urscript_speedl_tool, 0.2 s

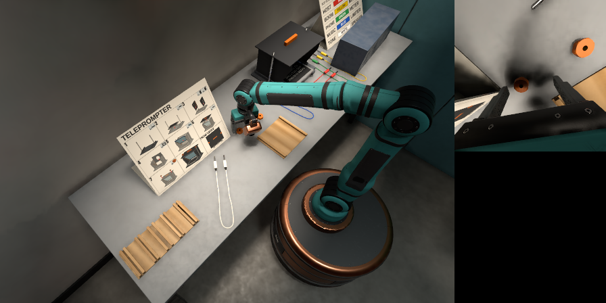R 78 1026 791, 0 100 0, 94 0 35, 90. Base. Camera 1058, 0 84 54, 100 0 0

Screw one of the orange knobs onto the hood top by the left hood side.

speedl(in_tool([-0.001, -0.002, 0.033, 0.00, 0.00, 0.00]), a=5)
rq_move(45)
set_base([0.000, 0.000, 0.00])
